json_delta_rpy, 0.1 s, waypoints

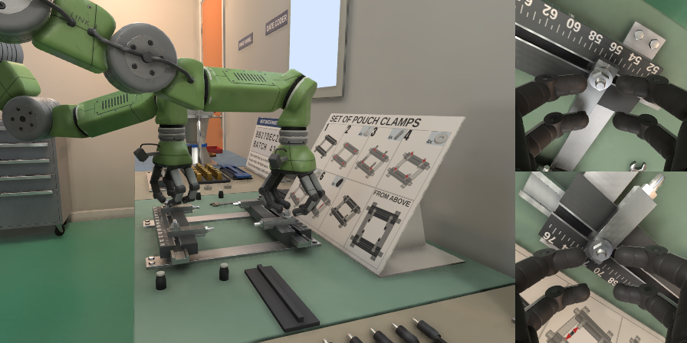R 629 -70 56, 0 0 -100, -66 76 0, 22, tips 18 -19 131, 18 19 130, -18 18 130, -18 -18 130. L 402 86 54, 0 0 -100, -44 90 0, 22, tips 19 19 131, 18 -19 131, -18 -18 131, -18 19 131. Base. Camera 323 -712 273, 33 93 -18, 94 -34 1

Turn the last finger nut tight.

{"right": {"position": {"x": -10.7, "y": 4.6, "z": 0.2}, "rotation": {"roll": 0.0, "pitch": -0.1, "yaw": 39.1}, "thumb": {"thumb_x": 0.0, "thumb_y": 0.1, "thumb_z": 0.0}, "index": {"index_x": 0.0, "index_y": 0.1, "index_z": -0.1}, "middle": {"middle_x": 0.0, "middle_y": 0.1, "middle_z": -0.1}, "ring": {"ring_x": 0.0, "ring_y": 0.6, "ring_z": -0.2}}, "left": {"position": {"x": -8.6, "y": 7.9, "z": -0.7}, "rotation": {"roll": 0.0, "pitch": 0.1, "yaw": 39.1}, "thumb": {"thumb_x": 0.0, "thumb_y": -0.1, "thumb_z": 0.0}, "index": {"index_x": 0.0, "index_y": -0.8, "index_z": -0.1}, "middle": {"middle_x": 0.0, "middle_y": 0.7, "middle_z": -0.8}, "ring": {"ring_x": 0.0, "ring_y": -0.7, "ring_z": -0.8}}, "base": {"forward": -0.3, "left": 0.0, "turn_left": 0.0}}
